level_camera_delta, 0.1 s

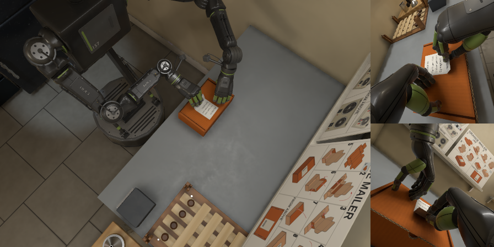R 94 1079 476, 42 84 -33, 68 -54 -50, 0, tips 15 40 124, 21 50 126, 4 51 126, -12 47 122, -28 49 109. L 180 1089 517, -2 99 13, 17 -13 98, 41, tips 15 -19 125, 21 -75 125, 4 -74 125, -12 -75 122, -27 -78 109. Base. Camera 1982, 3 95 32, 100 -3 0

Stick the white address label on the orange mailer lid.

R501503500500500500501t501512496i499493498m500497498r500499499l500500500 L501512503503500501508t499500500i500500500m498484504r500500500l500500500 B500500500
